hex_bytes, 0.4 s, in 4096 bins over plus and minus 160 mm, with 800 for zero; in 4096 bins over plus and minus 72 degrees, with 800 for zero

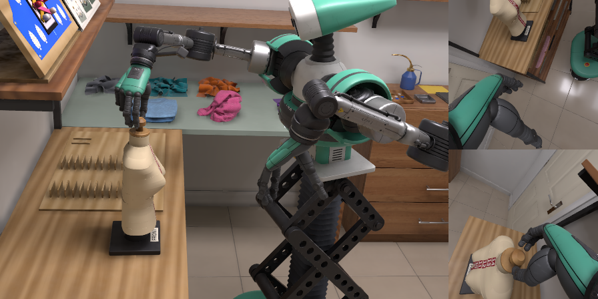R -193 540 1358, -1 100 -1, -26 -1 -96, 40, tips 15 20 124, 24 75 125, 7 74 125, -10 40 66, -21 39 59. L 181 548 1010, 31 93 -18, 80 -36 -48, 96, tips 15 12 123, 21 -106 124, 4 -106 125, -13 -107 122, -28 -104 102. Base. Camera 910, 2 41 91, 100 -6 0

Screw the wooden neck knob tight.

81B7F28038008008009F58027DB8088087ED8038007F88077FD80081A7FD7FC812800800800800800800000800800800800800800800800800800800800800800800800800800
